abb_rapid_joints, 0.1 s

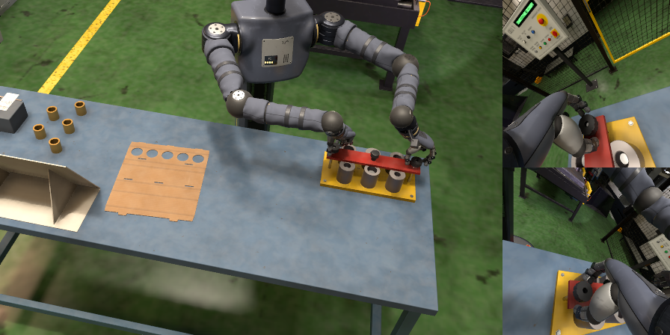R joints 83 2 -78 61 113 -83 -70, 509 107 122, 0 1 -100, -60 80 1, 50, tips 15 14 124, 23 79 125, 6 79 125, -10 41 66, -21 39 60. L joints 84 40 -82 74 50 -107 109, 637 365 122, 1 0 -100, -16 -99 0, 50, tips 15 -14 124, 24 -79 126, 6 -79 125, -10 -40 66, -21 -39 60. Torso joints 685. Base. Camera 1678 -592 1371, -66 22 -72, 27 96 5
T_ROB_R: MoveAbsJ [82.7,2.2,-78.3,60.8,112.9,-82.8,-69.8], vmax, fine, tool0;
T_ROB_R: g_MoveTo 50.2;
T_ROB_R: Set_thumb [14.8,14.0,124.3];
T_ROB_R: Set_index [23.3,78.9,125.2];
T_ROB_R: Set_middle [6.5,79.4,125.4];
T_ROB_R: Set_ring [-9.8,40.6,66.1];
T_ROB_R: Set_little [-21.1,38.7,59.8];
T_ROB_L: MoveAbsJ [84.5,39.9,-82.0,74.4,49.7,-106.7,108.6], vmax, fine, tool0;
T_ROB_L: g_MoveTo 50.0;
T_ROB_L: Set_thumb [15.0,-14.1,124.2];
T_ROB_L: Set_index [23.7,-79.2,125.7];
T_ROB_L: Set_middle [6.2,-79.2,125.1];
T_ROB_L: Set_ring [-9.7,-40.4,66.1];
T_ROB_L: Set_little [-21.2,-38.9,59.8];
Set_torso [685.4];
Set_base [0.0,0.0,0.0];

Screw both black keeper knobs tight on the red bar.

T_ROB_R: MoveAbsJ [82.6,1.8,-78.3,60.1,113.0,-83.6,-70.8], vmax, fine, tool0;
T_ROB_R: g_MoveTo 50.4;
T_ROB_R: Set_thumb [14.9,14.1,124.3];
T_ROB_R: Set_middle [6.5,80.0,125.4];
T_ROB_R: Set_ring [-9.8,40.8,65.8];
T_ROB_R: Set_little [-20.9,38.7,59.8];
T_ROB_L: MoveAbsJ [84.6,39.3,-82.1,73.5,49.9,-107.5,108.5], vmax, fine, tool0;
T_ROB_L: Set_thumb [15.1,-13.6,124.2];
T_ROB_L: Set_index [23.7,-79.1,125.7];
T_ROB_L: Set_middle [6.2,-79.8,125.1];
T_ROB_L: Set_ring [-9.8,-40.4,65.9];
T_ROB_L: Set_little [-20.9,-38.9,59.9];
Set_base [0.1,0.0,0.0];
